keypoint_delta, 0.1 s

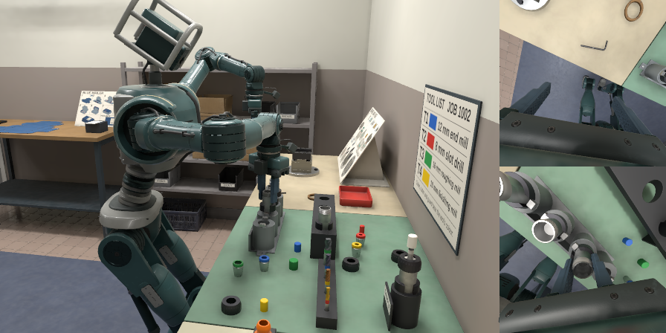R 52 392 1069, 0 100 0, 75 0 -66, 32. L 18 282 1491, 0 100 0, 3 0 -100, 110. Base. Camera 512, 0 27 96, 100 0 0

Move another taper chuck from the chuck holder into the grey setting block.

R500505500524501479476501521 L500500500 B500500500
